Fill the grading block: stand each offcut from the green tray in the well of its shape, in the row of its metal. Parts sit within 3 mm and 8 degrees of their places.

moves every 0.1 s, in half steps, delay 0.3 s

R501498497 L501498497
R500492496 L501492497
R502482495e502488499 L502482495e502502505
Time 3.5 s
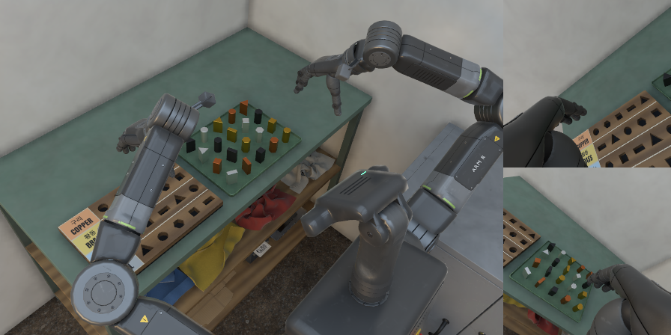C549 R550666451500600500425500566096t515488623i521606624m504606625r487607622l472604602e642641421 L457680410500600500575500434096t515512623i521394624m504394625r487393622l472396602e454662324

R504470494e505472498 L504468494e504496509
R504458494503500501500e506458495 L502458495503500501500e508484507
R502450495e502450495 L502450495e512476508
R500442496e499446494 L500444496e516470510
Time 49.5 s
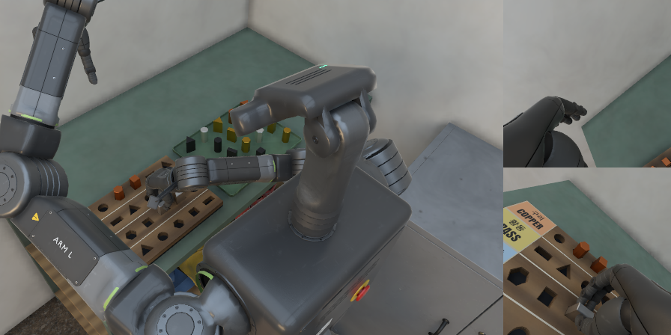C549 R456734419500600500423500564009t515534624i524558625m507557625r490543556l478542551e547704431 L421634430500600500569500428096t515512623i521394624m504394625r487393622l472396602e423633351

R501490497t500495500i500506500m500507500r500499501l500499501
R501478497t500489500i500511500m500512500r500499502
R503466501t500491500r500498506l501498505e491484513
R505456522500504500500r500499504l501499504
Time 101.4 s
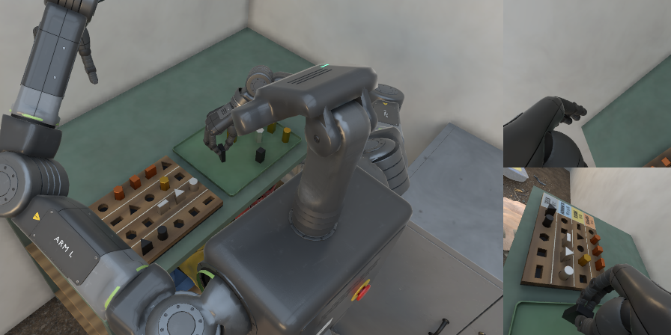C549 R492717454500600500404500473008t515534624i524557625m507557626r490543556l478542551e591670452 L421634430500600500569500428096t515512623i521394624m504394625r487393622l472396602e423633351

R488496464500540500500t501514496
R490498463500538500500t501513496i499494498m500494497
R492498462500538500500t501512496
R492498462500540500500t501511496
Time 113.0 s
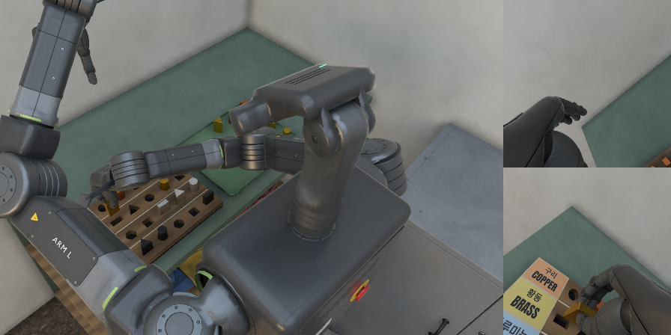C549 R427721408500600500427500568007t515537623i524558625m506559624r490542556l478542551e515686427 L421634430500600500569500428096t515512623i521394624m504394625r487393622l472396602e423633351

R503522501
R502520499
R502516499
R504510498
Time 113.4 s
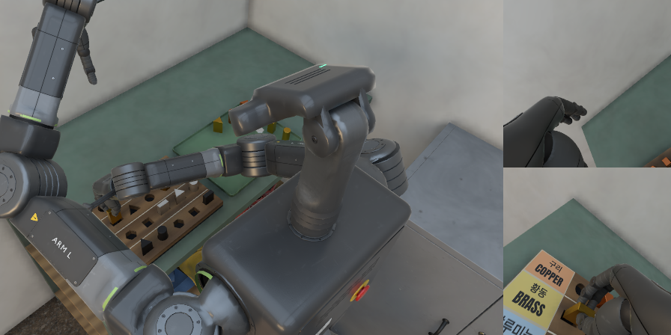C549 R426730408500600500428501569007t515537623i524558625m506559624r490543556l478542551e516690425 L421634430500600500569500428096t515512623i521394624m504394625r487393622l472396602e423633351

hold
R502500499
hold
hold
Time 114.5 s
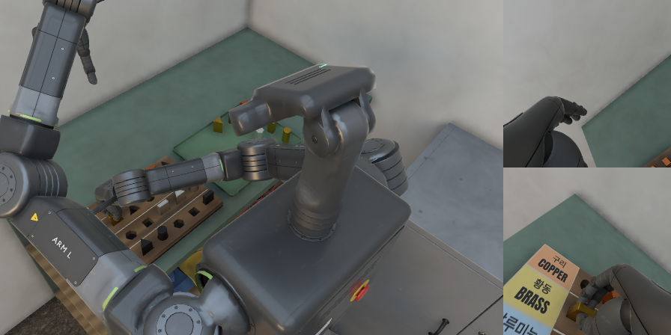C549 R426734408500600500428500570007t515537623i524558625m506559624r490543556l478542551e517691424 L421634430500600500569500428096t515512623i521394624m504394625r487393622l472396602e423633351

hold
R502498499t501511497i498493498m500495499
R502500499t500501500i500499500m500499500
R504498498t500499500i500501500m500501500
Rt500499499i500502499m500502499
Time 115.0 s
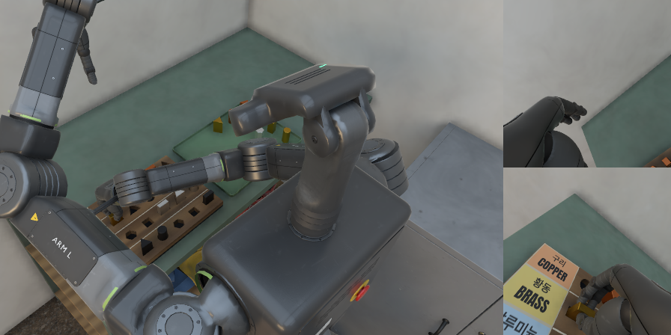C549 R427734408500600500428500570007t515537623i524558625m506559624r490543556l478542551e517692424 L421634430500600500569500428096t515512623i521394624m504394625r487393622l472396602e423633351

R503496501t500499499i500502499m500503499
R500490500t500498500i500503500m500503500
R502476499t500491501i500509501m500508501r500500503l500499503
R505464502t500488501i500511501m500510501r500499504
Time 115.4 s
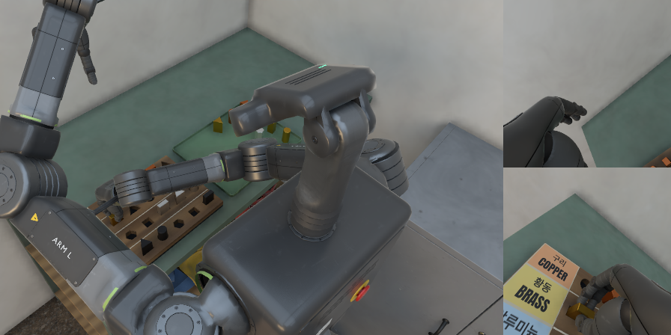C549 R427734408500600500428500570011t515534623i524560625m506561624r490543556l478542551e517692424 L421634430500600500569500428096t515512623i521394624m504394625r487393622l472396602e423633351

R519456518501512502500r500498507l501498506e502482519
R534454535500524500500i500505500
R554468557500530500500i500502500r500501503l500500503
R568486572500532500500t500499501r500500502l500500502
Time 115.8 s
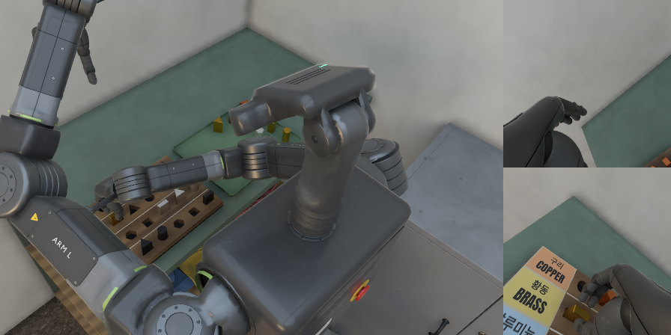C549 R427729409500600500429500570030t515525624i524570625m506570625r490542559l478541553e517689426 L421634430500600500569500428096t515512623i521394624m504394625r487393622l472396602e423633351

R573496579500532500500r500500502
R572498577500528500500e556504536
R572498577500526500500l501500501e559500539
R571498575499522498500r500499501e560498534
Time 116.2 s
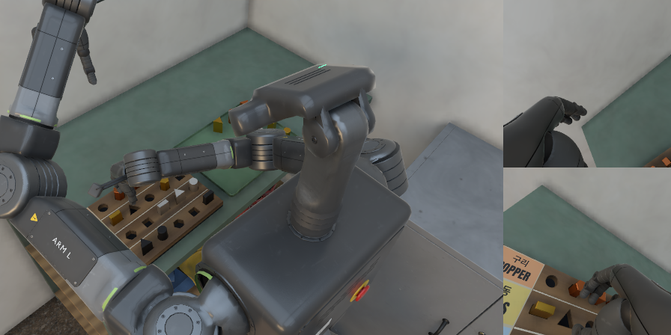C549 R437724420500600500444500583036t514522624i524573625m506572625r490541564l478540558e523690431 L421634430500600500569500428096t515512623i521394624m504394625r487393622l472396602e423633351

R573498579501520497500e565498532
R570498578502518499500e566496529
R572500577500518500500e567494527
R571498575500516500500e568490524
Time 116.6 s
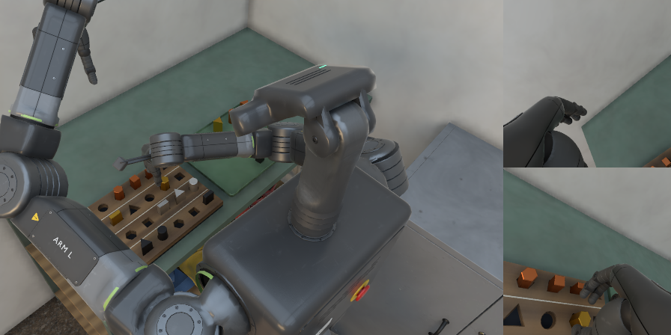C549 R452724437500600499460500592036t514521625i524573625m506572625r490541565l479539559e536690439 L421634430500600500569500428096t515512623i521394624m504394625r487393622l472396602e423633351

R571498575500512500500e569488521
R570498576500512500500e568486520
R570498578500510500500
R570496576502510499500
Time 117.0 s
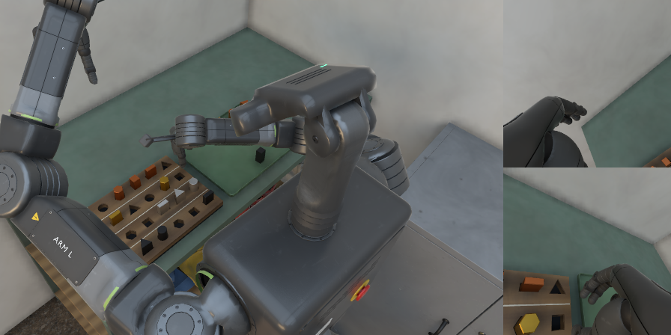C549 R467724454500600500473500596036t514521625i524573625m506572625r490540566l479539559e551689445 L421634430500600500569500428096t515512623i521394624m504394625r487393622l472396602e423633351

R571498575502510499500
R571498575500508500500
R572498577500506500500e561474508
R570498576500506500500e556470508
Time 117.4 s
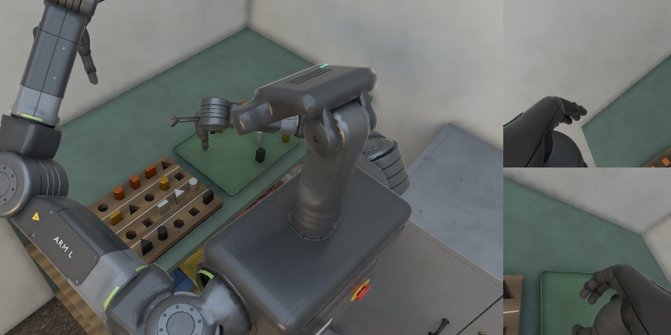C549 R483724473500600500481500598036t514521625i524573625m506572625r490540566l479539559e569685449 L421634430500600500569500428096t515512623i521394624m504394625r487393622l472396602e423633351

R570500576502506499500
R568504572502506499500
R556512560
R543516546500504500500
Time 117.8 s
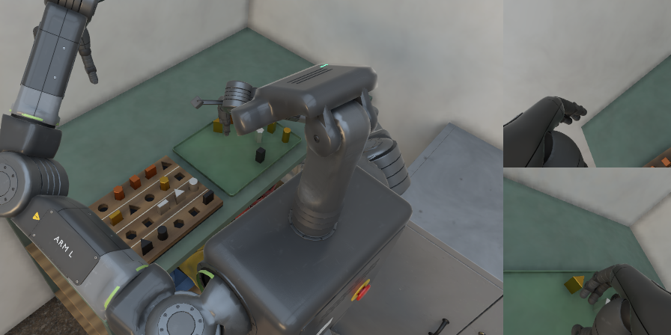C549 R496724488500600500485500599036t514521625i524573625m506572625r490540566l479539559e579681450 L421634430500600500569500428096t515512623i521394624m504394625r487393622l472396602e423633351

R528516529
R517514514
R506508504
R502500499
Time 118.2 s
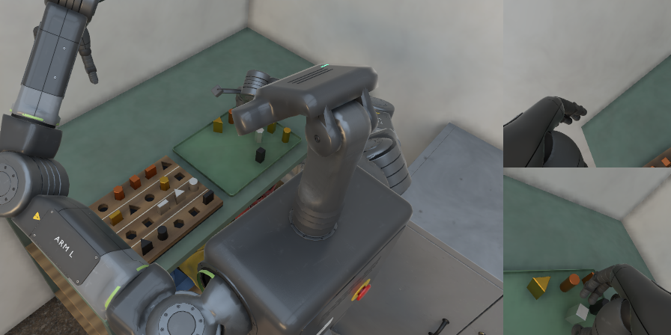C549 R508727501500600500489500599036t514521625i524573625m506572625r490540566l479539559e586678450 L421634430500600500569500428096t515512623i521394624m504394625r487393622l472396602e423633351

hold
hold
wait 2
R498498496
hold
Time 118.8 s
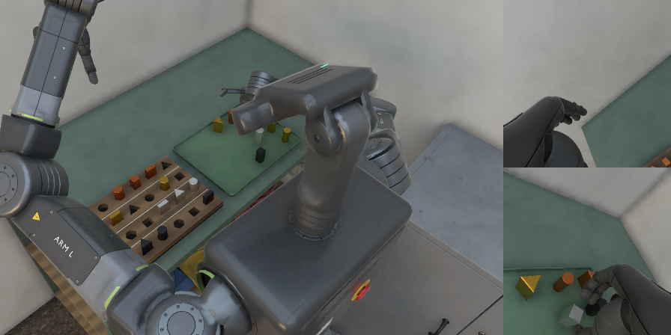C549 R510729504500600500489500599036t514521625i524573625m506572625r490540566l479539559e587678450 L421634430500600500569500428096t515512623i521394624m504394625r487393622l472396602e423633351

hold
R498496496
hold
R498498496500502500500t501504500i500497500m501497500
R501512497t501510500i500492500m501492500
R501526497500502500500t500506500i500493500m500494500
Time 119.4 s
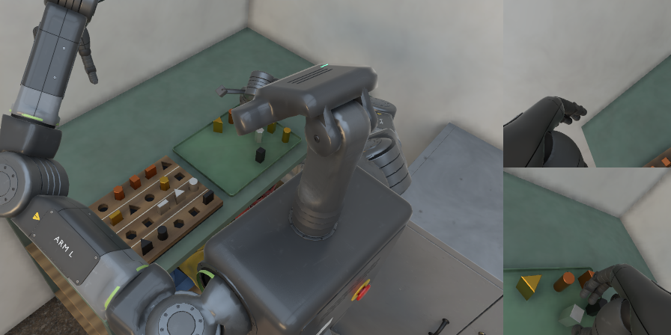C549 R510729504500600500489500599036t514521625i524573625m506572625r490540566l479539559e587678450 L421634430500600500569500428096t515512623i521394624m504394625r487393622l472396602e423633351

R500528496t500508498i499496499m500496499r500500499
R498520496t500502500i500498500m500498500r501500500
Rt500503500i500496500m500495500
Rt500497500
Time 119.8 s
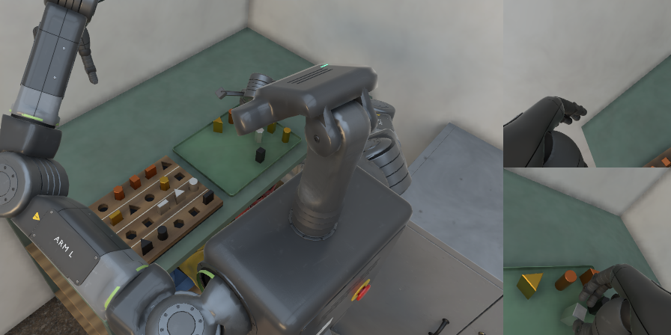C549 R510732504500600500490500600023t515528625i524566625m507566625r490540566l479539559e587680449 L421634430500600500569500428096t515512623i521394624m504394625r487393622l472396602e423633351

Rt500504499i500499500m500499500r499500500
R501498497t501515496i499496499m500496498r499500498l500500499
Rt502524492i499492497m499493496r500500497l500500497
Rt503524491i498489496m499490495r500500497
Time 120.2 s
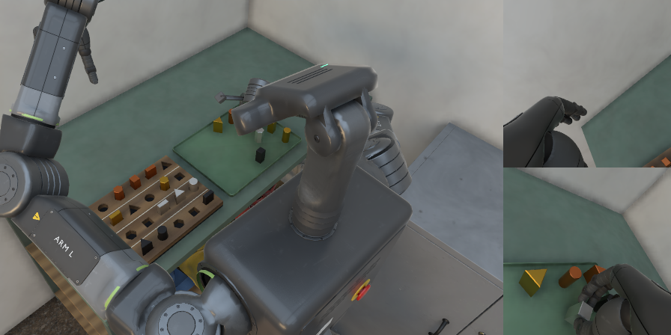C549 R510735503500600500491500600019t515529625i524563625m506563626r491540566l479539559e586681449 L421634430500600500569500428096t515512623i521394624m504394625r487393622l472396602e423633351

R499494498t502522492i498488496m499488495r500500497l501500498
R499488498r500500497l501501498
R499472498i499488496r500500497l501501498
R500456496t502521492r500500497l500500498
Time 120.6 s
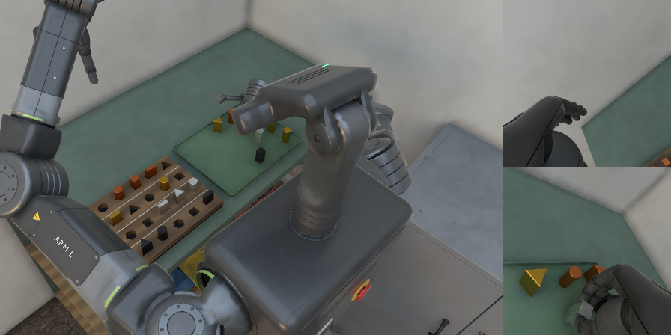C549 R510735503500600500491500600015t515533624i524563625m506563625r490540563l479540557e586681449 L421634430500600500569500428096t515512623i521394624m504394625r487393622l472396602e423633351

R495434489500488500500t502520493i499489497m500490496r500501497l500500498
R488422479500476500500l500500498e516466510
R471434456500468500500t502519493i498490497r500501498l500501498e512472508
R453456429500464500500t502519494m499491496e502488504
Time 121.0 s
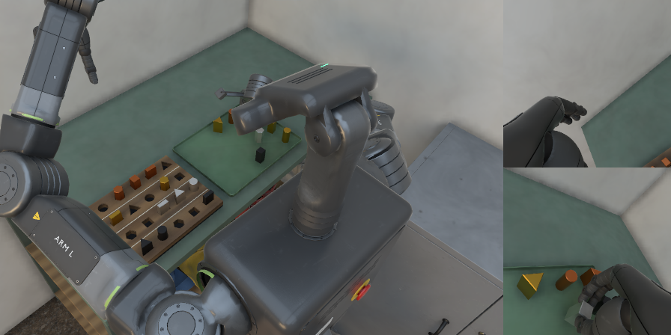C549 R510731503500600500491500600015t515533624i524563625m506563625r490540560l479540554e587679449 L421634430500600500569500428096t515512623i521394624m504394625r487393622l472396602e423633351

R441478413500464500500t502518494i499491497r499501499l500501499e490504502
R438492407500468500500t502517494l500501499e481512502
R439498409500472500500m500492497r500501499
R438498407500474500500r500502499
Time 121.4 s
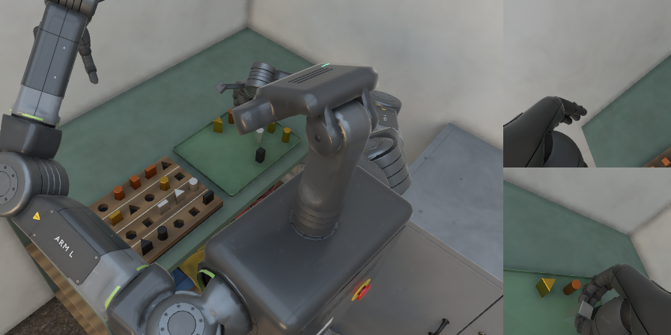C549 R505718495500600500470500595015t515533624i523563625m506563625r490541557l479541552e589674451 L421634430500600500569500428096t515512623i521394624m504394625r487393622l472396602e422633351

R440498406500476500500
R440496406498480501500
R439496409498482501500
R439498409500484500500e437520498
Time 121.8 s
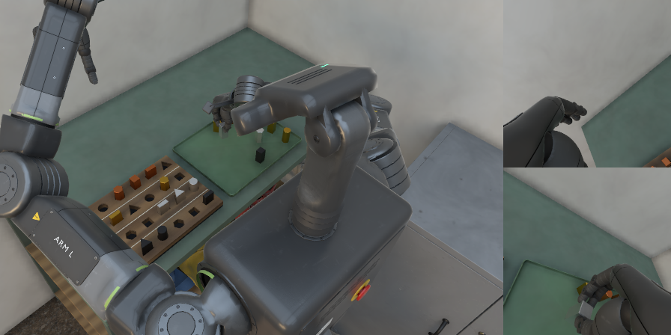C549 R492717476500600500450500587015t515533624i524563625m506563625r490542556l478542551e583678451 L421634430500600500569500428096t515512623i521394624m504394625r487393622l472396602e423633351

R440498411500486500500t501516495e434518495
R439496409500488500500e427520489
R438498407500488500500e423522485
R441498408500490500500e421520481
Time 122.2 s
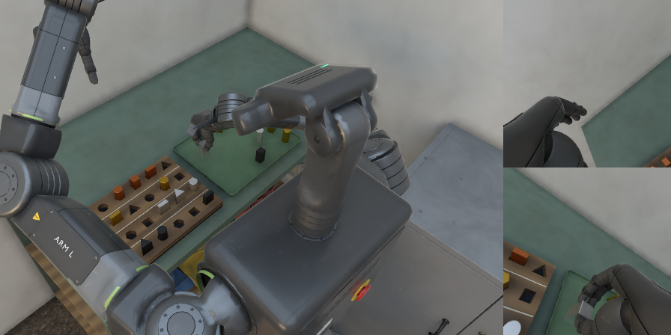C549 R479718456500600500438500579015t515533624i524563625m506563625r490543556l478542551e571683450 L421634430500600500569500428096t515512623i521394624m504394625r487393622l472396602e423633351

R441498408500492500500e417520476
R438496407500492500500t502516495e414516471
R439498409500492500500e416514465
R442500410501494502500e421512461
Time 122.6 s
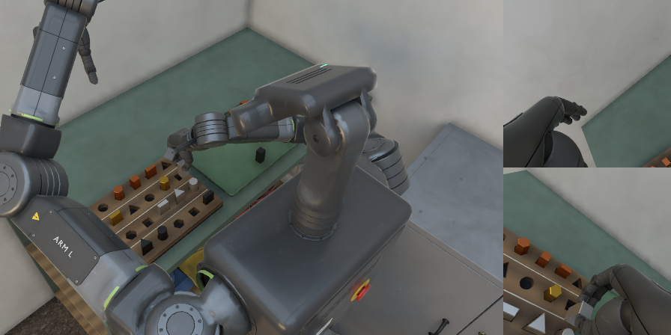C549 R466718437500600500432500573016t515532624i524563625m506563625r490543556l478542551e555687447 L421634430500600500569500428096t515512623i521394624m504394625r487393622l472396602e423633351

R453506425501494502500e435510464
R462506440e451506469
R476506461500496500500
R487506475
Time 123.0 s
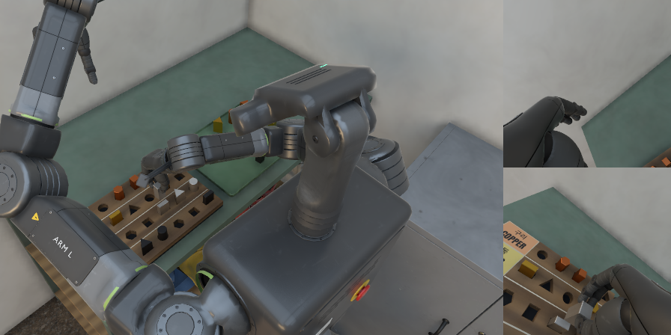C549 R453718418500600500428500569016t515532624i524563625m506563625r490543556l478542551e537690439 L421634430500600500569500428096t515512623i521394624m504394625r487393622l472396602e423633351

R495504489
hold
hold
hold
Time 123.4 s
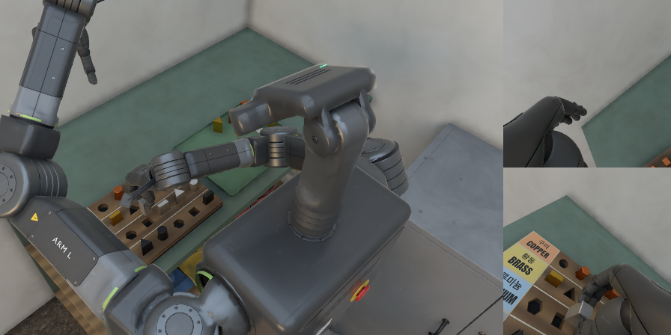C549 R447719409500600501426500567016t515532624i524563625m506563625r490543556l478542551e530691434 L421634430500600500569500428096t515512623i521394624m504394625r487393622l472396602e423633351

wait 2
R504498500
hold
R503498501
hold
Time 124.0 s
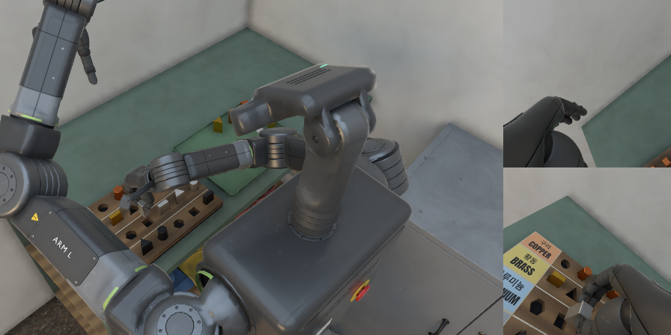C549 R447720408500600500426500567016t515532624i524563625m506563625r490543556l478542551e529692434 L421634430500600500569500428096t515512623i521394624m504394625r487393622l472396602e423633351

hold
R502518499
R502536499
R502542499
R502536499
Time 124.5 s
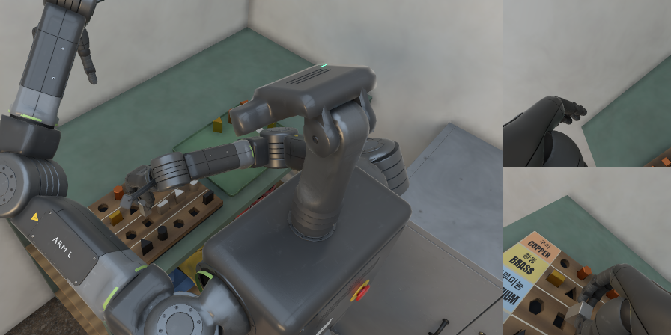C549 R447721409500600500426500567016t515532624i524563625m506563625r490543556l478542551e530692434 L421634430500600500569500428096t515512623i521394624m504394625r487393622l472396602e423633351

R501532497
R501524497
R501520497
R502516499500502500500
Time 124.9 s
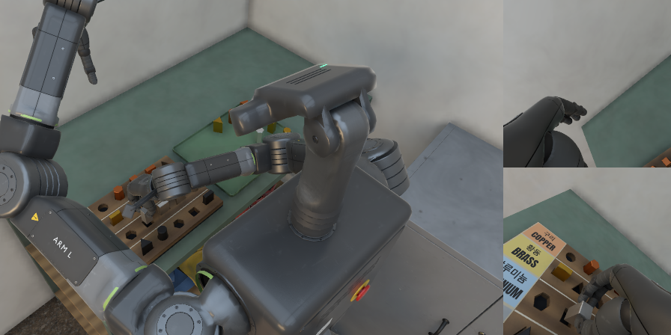C549 R447729409500600500426500567016t515532624i524563625m506563625r490543556l478542551e532695433 L421634430500600500569500428096t515512623i521394624m504394625r487393622l472396602e423633351

R502510499
R502504499
hold
hold
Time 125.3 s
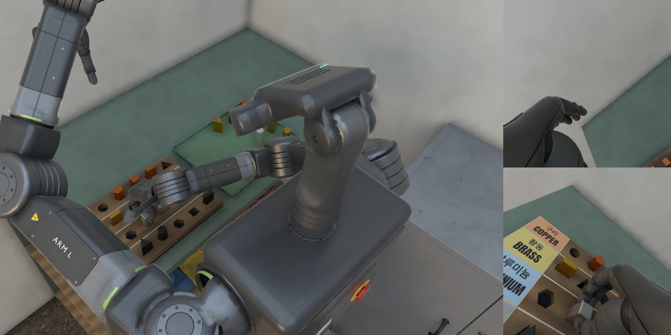C549 R447733408500600500427500568016t515532624i524563625m506563625r490543556l478542551e533697432 L421634430500600500569500428096t515512623i521394624m504394625r487393622l472396602e423633351

hold
R502500499t501508498i499496499m500496499
Rt499500500i500499500m500499500
Rt500499500i500501500m500501500
R502496499t500499500i500502500m500502500
R502494499t500499500i500503500m500503500
